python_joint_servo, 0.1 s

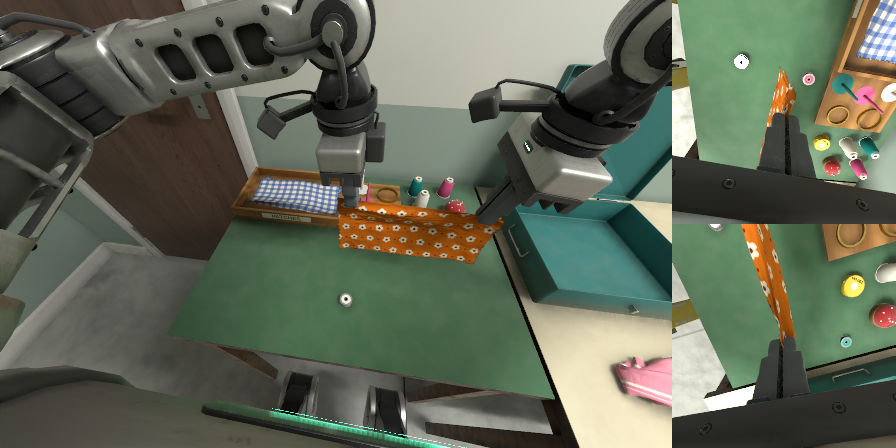R joints 118 53 -104 122 -73 82 -21, 366 -172 1002, 6 9 -99, 100 -4 5, 2. L joints 95 25 -79 110 -84 94 -6, 374 26 1000, 5 -11 -99, 100 -3 6, 2. Torso joints 370. Base. Head 9 50. Camera 116 11 1239, 64 10 -76, 15 -99 0
right.servo_j([2.053, 0.928, -1.813, 2.136, -1.267, 1.440, -0.359])
right.gripper.move(0.002)
left.servo_j([1.654, 0.432, -1.380, 1.927, -1.467, 1.646, -0.099])
left.gripper.move(0.002)
torso.move(0.370)
base.move(0.000, 0.000, 0.000)
head.move(0.151, 0.870)

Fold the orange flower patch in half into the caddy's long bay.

right.servo_j([2.030, 0.747, -1.799, 2.045, -1.297, 1.377, -0.280])
left.servo_j([1.647, 0.586, -1.370, 1.964, -1.493, 1.652, -0.204])
left.gripper.move(0.004)
